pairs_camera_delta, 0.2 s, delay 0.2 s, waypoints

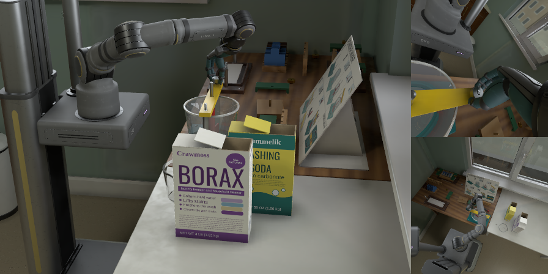R 33 -176 1902, 2 91 42, -59 -33 74, 24, tips 13 21 105, 18 57 105, 3 58 106. Base. Camera 821, -1 -91 -42

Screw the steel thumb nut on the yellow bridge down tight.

position x=+0 y=-3 z=+1 rotation rx=+1.3 ry=+52.5 rz=+24.1 grip=-18 thumb thumb_x=+2 thumb_y=+20 thumb_z=-6 index index_x=-1 index_y=-12 index_z=-3 middle middle_x=+1 middle_y=-8 middle_z=-3 | base forward=+0 left=+0 turn_left=+0.0
